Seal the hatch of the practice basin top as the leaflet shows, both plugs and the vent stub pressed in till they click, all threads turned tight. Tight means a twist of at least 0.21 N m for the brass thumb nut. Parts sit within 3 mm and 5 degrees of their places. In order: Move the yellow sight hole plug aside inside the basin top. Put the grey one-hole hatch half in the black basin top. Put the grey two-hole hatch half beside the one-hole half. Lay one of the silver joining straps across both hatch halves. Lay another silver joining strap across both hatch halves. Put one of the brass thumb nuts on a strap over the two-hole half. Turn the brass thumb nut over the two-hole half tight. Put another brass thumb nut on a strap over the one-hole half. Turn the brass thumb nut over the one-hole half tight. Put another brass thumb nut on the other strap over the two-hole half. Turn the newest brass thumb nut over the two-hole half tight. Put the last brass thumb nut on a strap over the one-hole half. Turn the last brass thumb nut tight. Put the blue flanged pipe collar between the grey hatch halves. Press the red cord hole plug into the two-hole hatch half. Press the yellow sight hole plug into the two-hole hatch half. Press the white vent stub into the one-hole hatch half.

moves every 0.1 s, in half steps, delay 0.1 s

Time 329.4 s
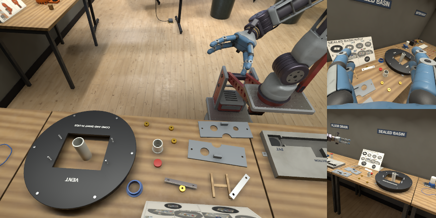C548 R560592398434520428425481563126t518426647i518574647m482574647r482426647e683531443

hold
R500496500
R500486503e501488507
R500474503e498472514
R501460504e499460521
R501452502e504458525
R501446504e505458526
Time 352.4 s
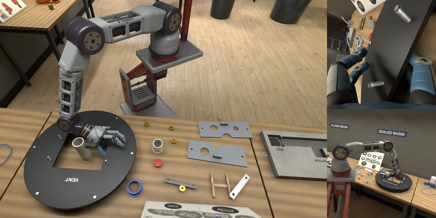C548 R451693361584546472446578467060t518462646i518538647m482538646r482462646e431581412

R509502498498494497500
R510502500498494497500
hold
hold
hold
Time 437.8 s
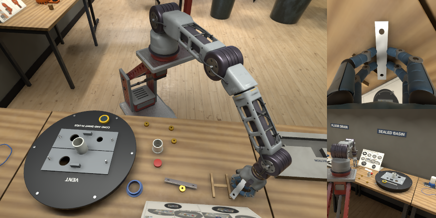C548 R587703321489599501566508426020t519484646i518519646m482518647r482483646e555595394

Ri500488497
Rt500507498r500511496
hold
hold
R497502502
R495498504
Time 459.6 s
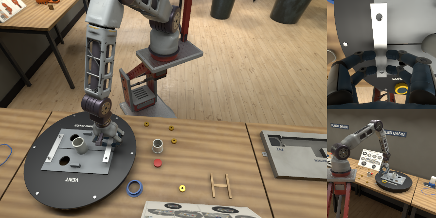C548 R443682362501600500400501508018t518482630i518516631m482517631r482482630e465538407

hold
R500500500
hold
hold
R502502499498500501500
R502504499t500501500i500495497m500495497r500506497
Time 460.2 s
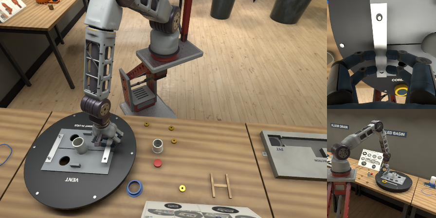C548 R442682362500600499400500508018t518482630i518516631m482517631r482482630e465538407

R500506500
R499508498
R499510498
R502512499i500496498
R500514500
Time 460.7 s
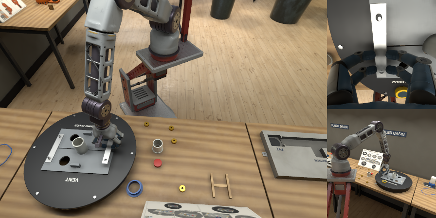C548 R442685362500600499400500508018t518482631i518516630m482516630r482482631e464540406

R500516500
R500516500
R500518500
R500516500
R500514500
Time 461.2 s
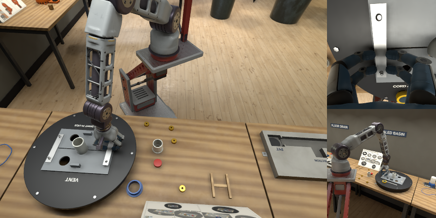C548 R442689362500600499400500508018t518482631i518516630m482516630r482482631e463543404

Rt500502499
hold
hold
Rt500501499i500498499m500498499r500503498
Rt500500499i500499500m500499500r500501500
Rt500499500i500501500m500501500r500499500
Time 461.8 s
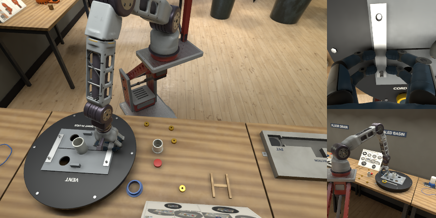C548 R442690362500600499400500508018t518482630i518516630m482516630r482482630e463544404

hold
Rt500498501i500502500m500502500r500498500
Rt500497500i500504500m500504500r500497500
Rt500495500i500507500m500506500r500495500
Rm500506500
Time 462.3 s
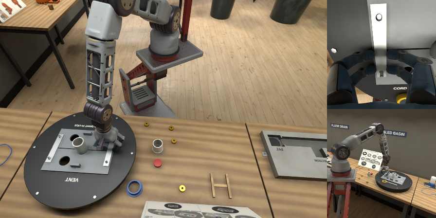C548 R442690362500600499400500508024t518479631i518519630m482519630r482480631e463544404

Rt500498500
hold
hold
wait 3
R500490500
R500480500
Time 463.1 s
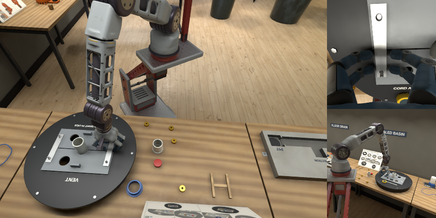C548 R442690362500600499400500508032t518476631i518524630m482524630r482476631e463543404

R500476500
R500478500
R500476500
R500476500
R500486500
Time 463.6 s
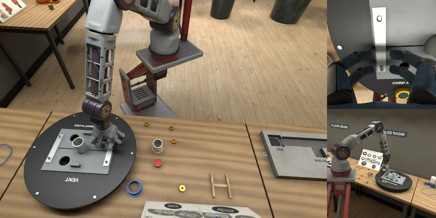C548 R442683362500600499400500508032t518476631i518524630m482524630r482476631e465539406

hold
hold
Ri500501501m500500501
Rt500494506i500506506m500506506r500494506
Rt500482514i500521515m500521515r500479515
Rt500466516i500538516m500538516r500461516
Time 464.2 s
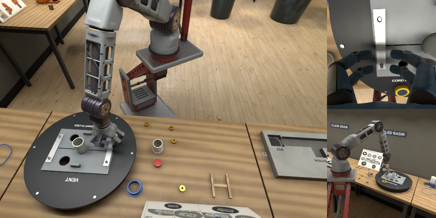C548 R442682362500600499400500508045t518469637i518531637m482531637r482469637e465538407

Rt500459510i500542510m500542510r500457510
Rt500472503
Rt500482499i500515499m500515499r500486499
Rt500493499r500496499
hold
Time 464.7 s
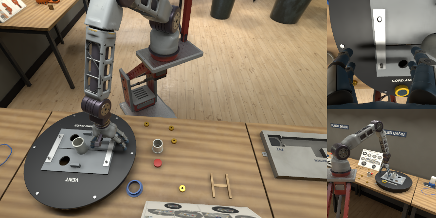C548 R442682362500600499400500508126t518426647i518574647m482574647r482426647e465538407

R500496500t500504500i500498500m500498500r500501500
R500488500t500508500i500495500m500494500r500505500
R502476503500498500500t500511500i500492500m500491500r500508500
R511470514500494500500t500510499i500490499m500490499r500510499
R521468530500488500500t500508499i500489499m500490499r500510499
R538476552498478501500t500506500i500489500m500490500r500510500
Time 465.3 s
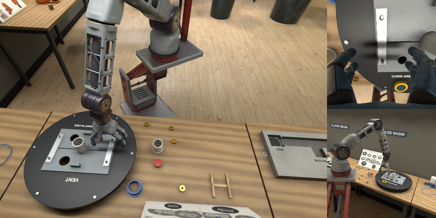C548 R444677364500600499400500503106t518440646i518562647m482562647r482438647e467533410

R552486573498470501500t500505500i500490500m500490500r500510500
R566500591501466502500t500504500i500489500m500489500r500511500
R572508599501462502500t500505500i500489500m500488500r500511500
R576512601500460500500t500507500i500488500m500488500r500511500
R574512602498460501500t500508500i500488500m500488500r500511500
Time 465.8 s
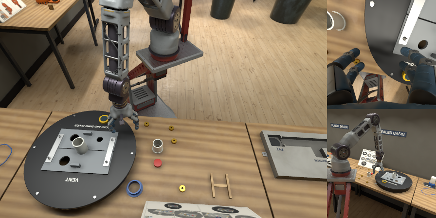C548 R461676386499600498404498473082t518448647i518546647m482546647r482453647e474523415

R573516600500460500500t500508500i500488500m500488500r500512500
R568522594500458500500t500508500i500488500m500488500r500512500
R553536575501460502500t500508500i500488500m500488500r500512500
R540550555501466502500t500509500i500495500m500495500r500510500
R524558534501472502500t500510500i500495500m500495500r500505500
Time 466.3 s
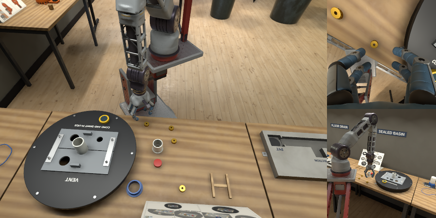C548 R477684407498600497419497442053t518461647i518530647m482529647r482470647e479526410

R511554517500480500500t500510500i500497500m500497500r500504500
R504534505500490500500i500499500m500499500r500501500
Rt500503500i500493499m500493499r500508499
Ri500499500m500499500r500501500
R500500500t500504500i500499500
